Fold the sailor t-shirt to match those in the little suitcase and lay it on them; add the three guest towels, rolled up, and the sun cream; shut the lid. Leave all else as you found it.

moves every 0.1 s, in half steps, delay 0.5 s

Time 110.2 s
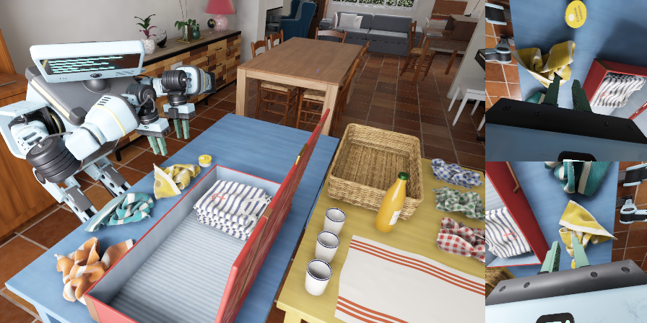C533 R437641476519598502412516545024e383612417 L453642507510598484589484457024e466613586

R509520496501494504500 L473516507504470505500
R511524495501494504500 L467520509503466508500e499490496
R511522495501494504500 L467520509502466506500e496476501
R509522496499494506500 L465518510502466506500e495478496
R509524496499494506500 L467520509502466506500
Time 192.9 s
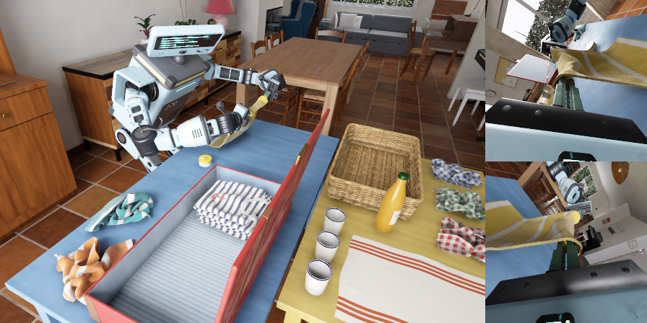C533 R516636561543517589540408499005e418643502 L535638602457517411474592530004e521643715

R498492501518508534500 L498492501518492534500
R498494501518506534500 L500494500518492534500
R500492500515506534500 L500492500516494533500
R500492500516506535500 L498494501516494533500
R500494500518508534500e500502500 L498492501518494534500e500502500
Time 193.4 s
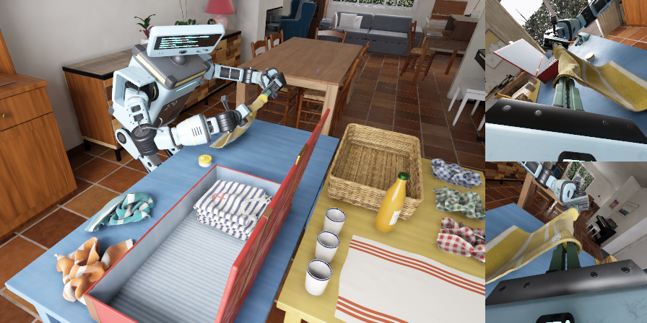C533 R515635561543517589566427483005e418642502 L535636602456517412446573541004e521642715

R497494500518508534500 L498492501518494534500
R498492501518506534500 L500494500518494534500
R498490501515506534500e501496502 L498492501516494533500e501496502
R498492501515506534500e501504502 L498494501518494534500e499504498
R498494501518506534500 L498494501518494534500
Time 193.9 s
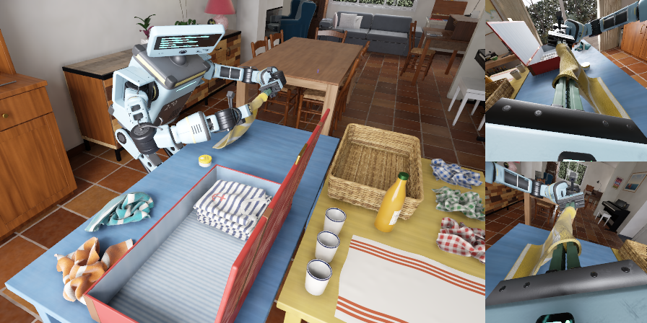C533 R515632561543518589584455469005e418640501 L535634602457517411424546546004e521641716

R500494500518508534500 L500494500518492534500
R499492498516508535500 L500492500516492533500e501494502
R497492500516506535500e501500502 L498492501516494533500e502502496
R498494501516506535500 L498492501518494534500
R501494502518506534500 L500492500518494534500
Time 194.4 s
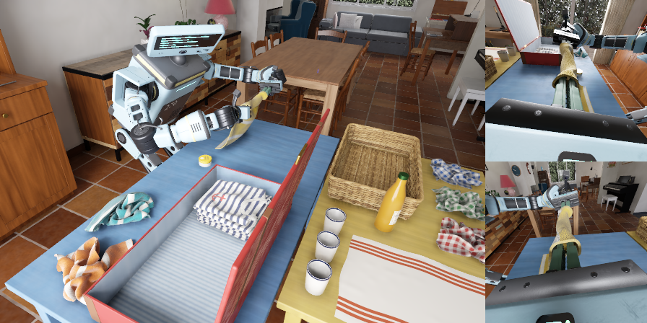C533 R515630562543517589590491458005e418641502 L534632602456517412411508545004e522641715

R500492500516508533500 L498492501518494534500
R497492500515508534500 L498494501518494534500
R497492500516506535500 L498494501516494533500
R500494500518506534500 L498492501518494534500
R500494500518508534500 L500492500518494534500
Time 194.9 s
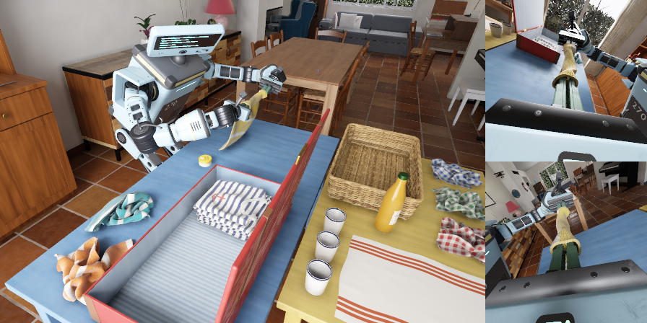C533 R514628562543518589585527454005e418639501 L534630602457517411412473538004e522639716

R498494501516508535500 L500494500516492533500
R498492501515506534500 L498492501516492533500
R500492500516506533500 L498492501518494534500
R500492500518508534500e495478496 L500494500518494534500e502478503
R498494501516506535500e491456494 L497492500518494534500e502462506
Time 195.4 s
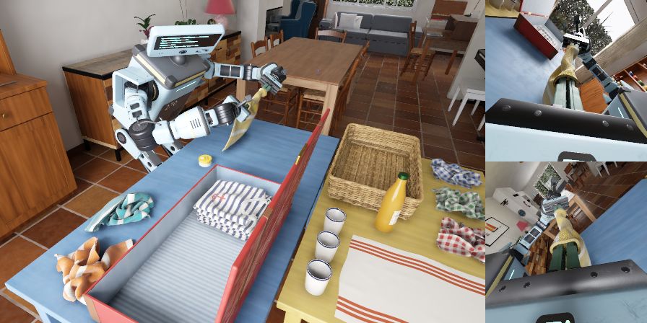C533 R514626562543517589568559456005e417636501 L534627602456517412424441526004e522636716

R497494500514506532500e491438494 L497492502518494531500e500442510
R499496498510504520500 L501496502511496519500e499454506
hold
hold
hold
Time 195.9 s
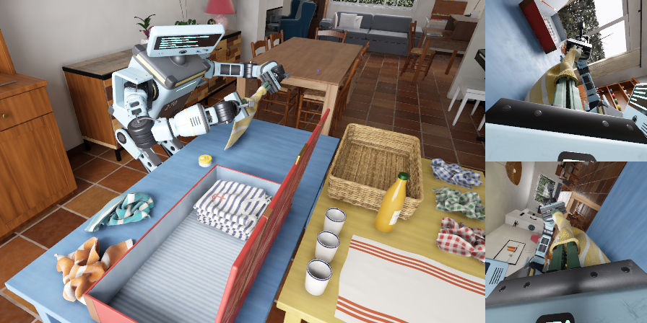C533 R514625562543517589545581462005e417632500 L534626602457517411443419513004e522633717

R500498500
hold
hold
hold
hold
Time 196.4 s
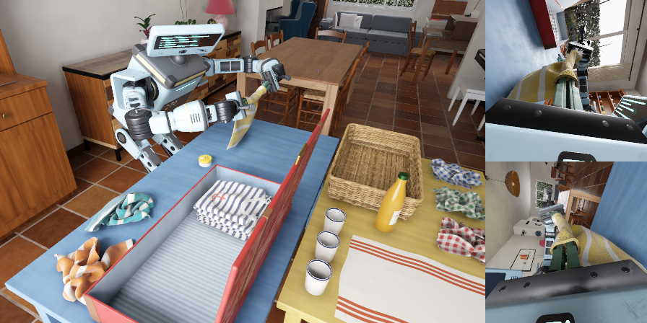C533 R514624562543517589532589468005e416624499 L534625603457517412455411504004e522625719

hold
hold
hold
hold
hold
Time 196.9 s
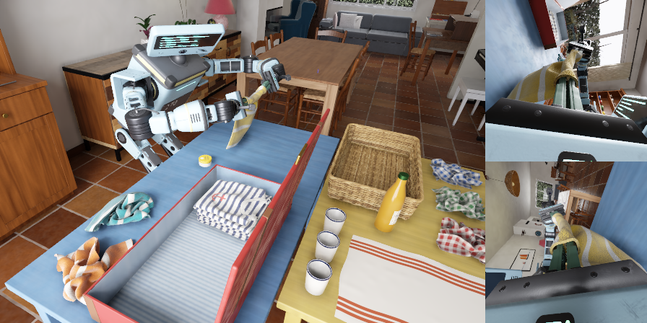C533 R514624562543517589532589467005e416624499 L534625603457517412455411505004e522625719

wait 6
R528486487501502502500e520484507 L525484487
R556472474e546476519 L554470473
R571478468500502503500 L568476465
R570492467 L568492465
R559508472e556518529 L558510470
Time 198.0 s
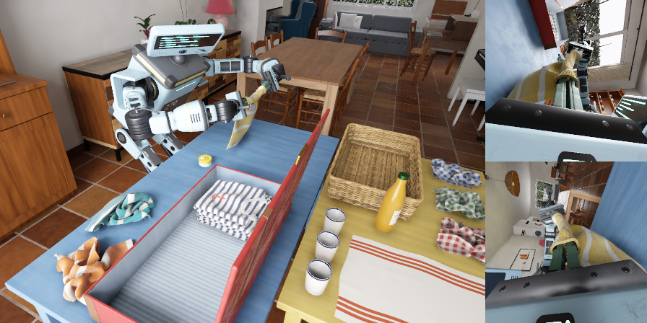C533 R514624562543517589532589467005e416624499 L534625603457517412455411505004e522625719

R542524479e544530523 L541524478
R511546495497500502500e512534506 L511544495504498499500
R480558510492500503500 L480560510506498498500
R452564523494502505500 L453566524509498499500
R434564531494502509500e436512467 L435564533512500499500
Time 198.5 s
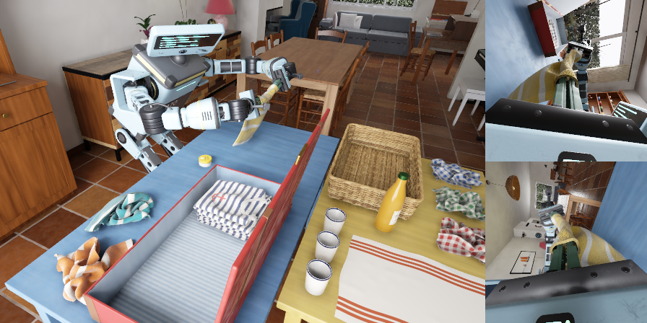C533 R529620555543518588531589467005e427621505 L548621595456517412455411505004e525623706

R424564535493502510500e432492468 L427562539512500499500
R423562537491500511500e433480472 L425562540514498499500
R421562538489500513500e443476480 L424562538516498498500
R421560538488500511500e443470482 L424562538516500498500
R423562537487502512500e455464489 L424562538518500497500
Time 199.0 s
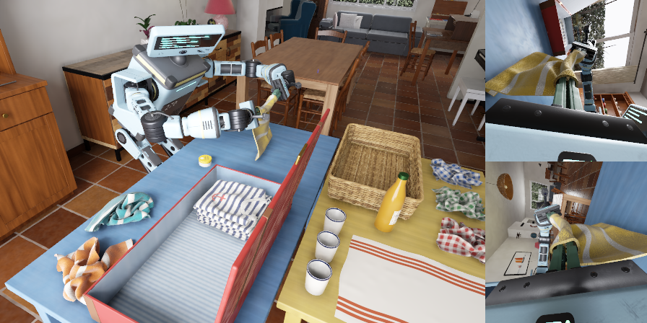C533 R524636557543524587527589462005e424630503 L543636598458523413454411499004e524628710

R423566537485502513500e461456491 L422566539519500496500
R423564537485502513500e469452495 L425566540519498496500
R428562533487502512500 L431562538518498497500
R457538519490500507500 L458538523512500496500
R485516506
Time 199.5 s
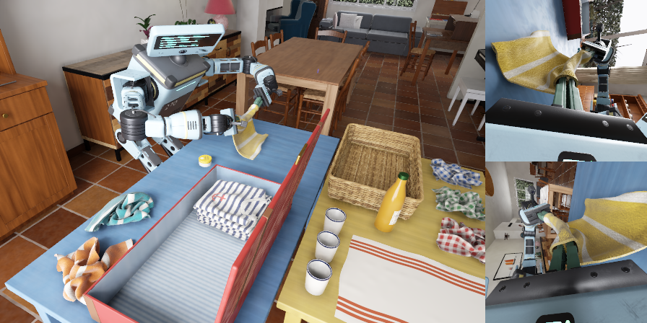C533 R504651567542535584519587455005e410625498 L524652607459534416453413487004e520627724

hold
R502500499 L502500499
hold
hold
R480524510492500503500 L480524510505498496500
